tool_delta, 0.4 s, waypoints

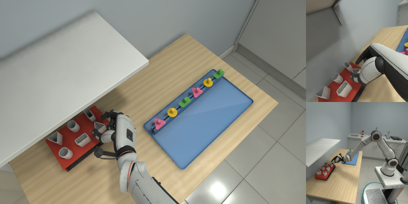R -222 720 271, -77 56 31, 39 2 92, 25, tips 21 35 177, 22 100 178, 9 62 97, -14 58 86, -31 57 78. Base. Camera 839, -2 89 46, 100 2 0

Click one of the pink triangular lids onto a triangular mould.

R498555435475497517505t500496500i500502500m499500506r500499506l500500503 B500500500
